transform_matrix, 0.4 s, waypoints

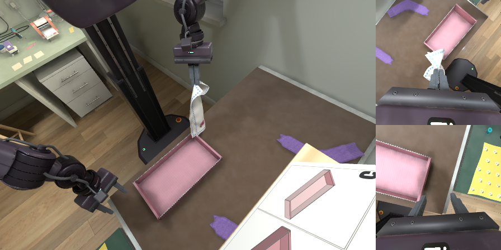R 406 -367 146, 26 0 -97, 34 -94 9, 61. L 359 75 312, 22 -25 -95, -83 -56 -4, 2. Base. Camera 696 -196 736, -46 28 -84, 68 72 -14
right matrix: 0.906 0.336 0.259 0.406 0.347 -0.938 0.002 -0.367 0.243 0.088 -0.966 0.146; gripper: 0.061
left matrix: 0.519 -0.827 0.215 0.359 -0.791 -0.560 -0.246 0.075 0.324 -0.043 -0.945 0.312; gripper: 0.002
base: 0.000 0.000 0.000

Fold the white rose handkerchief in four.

right matrix: 0.906 0.336 0.258 0.406 0.347 -0.938 0.002 -0.367 0.243 0.088 -0.966 0.145
left matrix: 0.318 -0.922 0.222 0.315 -0.925 -0.353 -0.140 0.113 0.207 -0.161 -0.965 0.283; gripper: 0.000
